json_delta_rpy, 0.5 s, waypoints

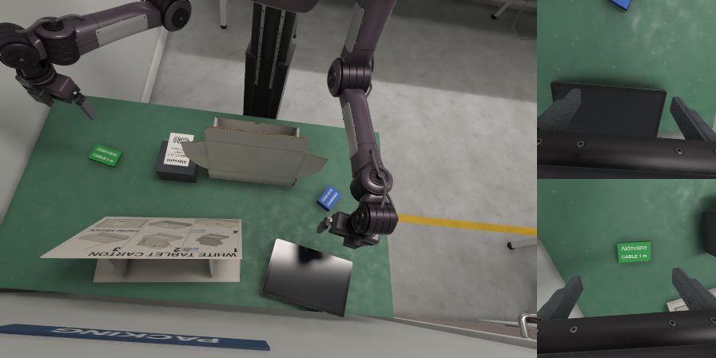R 395 -430 231, 0 0 -100, 0 100 0, 110. L 488 371 167, 0 0 -100, 0 100 0, 110. Base. Camera 705 137 931, -38 0 -93, -28 95 11

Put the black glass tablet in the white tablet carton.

{"right": {"position": {"x": 0.4, "y": 0.3, "z": -0.2}, "rotation": {"roll": 0.0, "pitch": 0.1, "yaw": 0.0}}, "left": {"position": {"x": 3.5, "y": 0.0, "z": -10.8}, "rotation": {"roll": 10.1, "pitch": -18.1, "yaw": -22.9}, "grip": 0.79}, "base": {"forward": 0.0, "left": -0.1, "turn_left": 0.0}}
